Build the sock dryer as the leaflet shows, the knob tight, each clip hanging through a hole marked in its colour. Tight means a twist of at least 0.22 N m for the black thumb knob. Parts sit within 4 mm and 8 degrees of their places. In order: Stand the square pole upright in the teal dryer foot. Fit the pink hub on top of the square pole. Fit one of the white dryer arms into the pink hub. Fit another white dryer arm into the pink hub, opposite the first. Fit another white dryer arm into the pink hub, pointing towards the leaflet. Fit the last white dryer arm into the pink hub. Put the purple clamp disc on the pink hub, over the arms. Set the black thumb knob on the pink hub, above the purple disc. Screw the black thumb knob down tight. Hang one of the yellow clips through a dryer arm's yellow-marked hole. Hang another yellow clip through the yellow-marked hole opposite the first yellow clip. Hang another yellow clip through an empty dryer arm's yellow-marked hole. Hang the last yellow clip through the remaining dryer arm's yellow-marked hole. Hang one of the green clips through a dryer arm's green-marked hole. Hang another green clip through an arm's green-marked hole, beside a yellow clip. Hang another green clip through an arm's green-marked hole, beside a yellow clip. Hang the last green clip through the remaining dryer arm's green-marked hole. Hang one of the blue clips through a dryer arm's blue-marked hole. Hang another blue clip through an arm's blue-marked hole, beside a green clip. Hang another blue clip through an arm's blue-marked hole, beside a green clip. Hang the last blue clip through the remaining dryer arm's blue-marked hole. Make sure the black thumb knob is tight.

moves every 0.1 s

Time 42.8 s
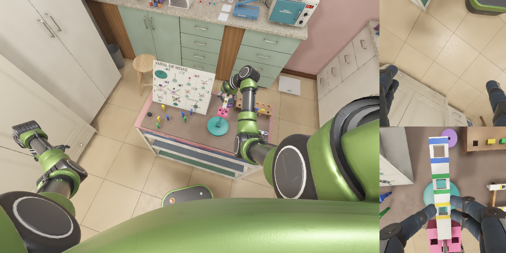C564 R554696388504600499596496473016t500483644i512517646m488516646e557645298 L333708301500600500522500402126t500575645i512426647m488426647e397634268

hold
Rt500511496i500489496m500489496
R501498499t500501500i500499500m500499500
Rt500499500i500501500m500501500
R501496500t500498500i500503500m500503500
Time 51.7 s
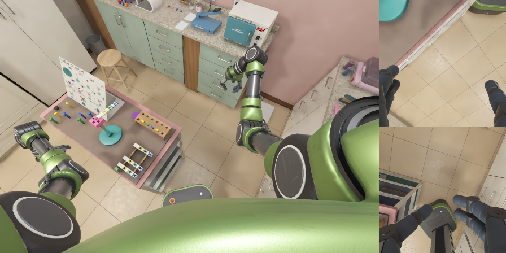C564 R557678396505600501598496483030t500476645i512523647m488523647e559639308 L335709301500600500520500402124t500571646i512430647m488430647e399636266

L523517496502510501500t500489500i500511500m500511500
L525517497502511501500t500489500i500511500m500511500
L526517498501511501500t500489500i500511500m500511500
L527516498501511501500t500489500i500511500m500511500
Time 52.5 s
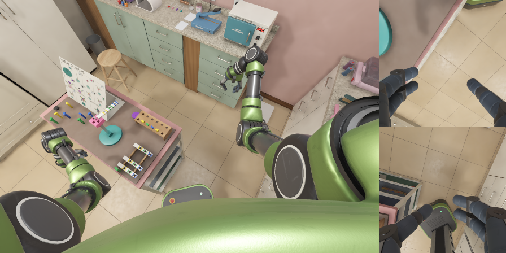C564 R557678396505600501598496483030t500476645i512523647m488523647e559639308 L349719300498600503498503400073t500546646i512456647m488456647e415646258

L530510496501510500500t500488500i500512500m500512500
L529509496500509500500t500488500i500512500m500512500
L529509496500509500500t500488500i500512500m500512500
L530508495500509500500t500495499i500504499m500504499
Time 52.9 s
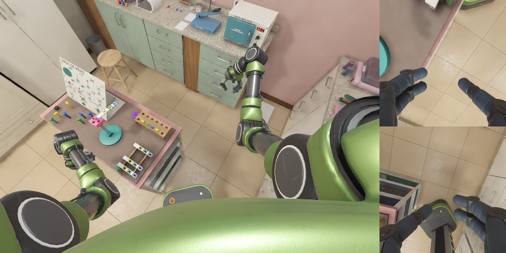C564 R557678396504600501598496483030t500476645i512523647m488523647e559639309 L359723299498600504486503401042t500530646i512470647m488470647e423650254

L530508495500509500500t500486496i500511497m500511497
L530507495500509500500t500497499i500502499m500502499
L530506495500509500500t500488497i500509498m500509498
L531506495500509500500t500503502i500500502m500500502
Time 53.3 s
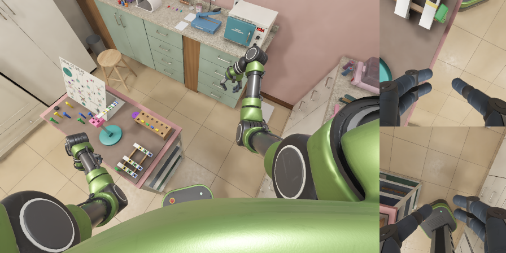C564 R557678396504600501598496483030t500476645i512523647m488523647e559639309 L369725298498600504476503403027t500522644i512477645m488477645e430652249

L531505495500509500500t500495499i500504500m500504500
L531505495500508500500t500506502i500497501m500497501
L530505495500508500500t500504501
L530505496499508500500
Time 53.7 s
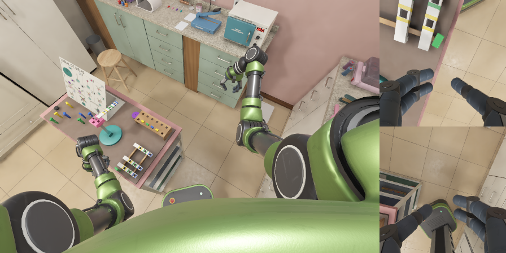C564 R557678396504600501598496483030t500476645i512523647m488523647e559639309 L379727297498600504467503406027t500522645i512478646m488478646e436653243

L530505496499509500500
L530505497499509499500
L531506498499509499500
L530506499499509499500
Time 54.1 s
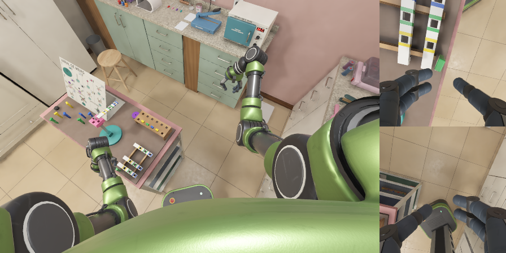C564 R557678396504600501598496483030t500476645i512523647m488523647e559639309 L388729296499600502458502409031t500524645i512476646m488476646e440654238

L530507500499509499500
L529507502498508499500
L528507502498508499500
L520505502
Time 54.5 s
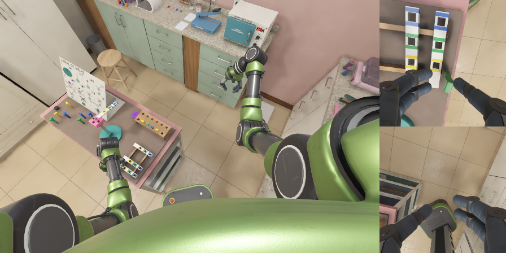C564 R557678396504600501598496483030t500476645i512523647m488523647e559639309 L398731296500600500450500413031t500524645i512476646m488476646e442654235

hold
L504501500500501500500
L501500499
hold
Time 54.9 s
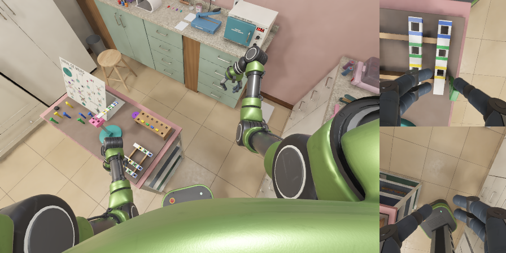C564 R557678396504600501598496483030t500476645i512523647m488523647e559639309 L401732297500600500448500415031t500524645i512476646m488476646e443654235

hold
hold
hold
L500499498
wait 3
L499509501500499500500
L499518504
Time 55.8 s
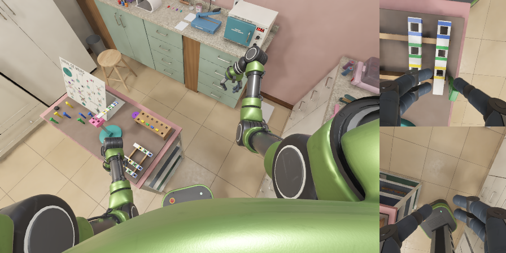C564 R557678396504600501598496483030t500476645i512523647m488523647e559639309 L401732297500600500448500415031t500524645i512476646m488476646e443654235

L499524504
L499524504501499500500
L500521501
L500518500t500496500i500503500m500503500
